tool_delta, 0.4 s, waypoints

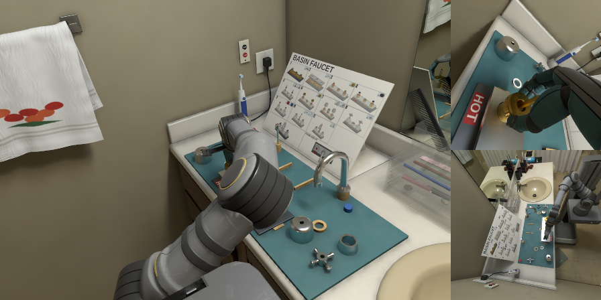R -45 551 779, 0 100 6, -12 -5 99, 35, tips 13 15 105, 20 62 105, 5 62 105. Base. Camera 630, -6 54 84, 99 11 0

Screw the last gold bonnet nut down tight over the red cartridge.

R500500504501498536484t503527492i499488497m499488495 B500500500
